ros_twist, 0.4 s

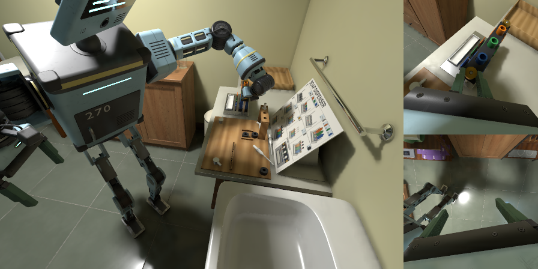R 363 -274 296, 10 12 -99, 75 -66 -1, 110. L 332 641 131, -61 38 -69, 54 84 -1, 25. Base. Camera 823 -210 657, -54 54 -64, 72 70 -1

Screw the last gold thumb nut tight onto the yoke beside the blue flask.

right_twist: {linear: {x: 0.000, y: 0.000, z: 0.000}, angular: {x: 0.00, y: 0.00, z: 0.00}}
right_gripper: {position: 0.110}
left_twist: {linear: {x: 0.009, y: -0.006, z: 0.001}, angular: {x: 0.00, y: 0.00, z: 0.00}}
left_gripper: {position: 0.023}
cmd_vel: {linear: {x: 0.000, y: 0.000}, angular: {z: 0.000}}
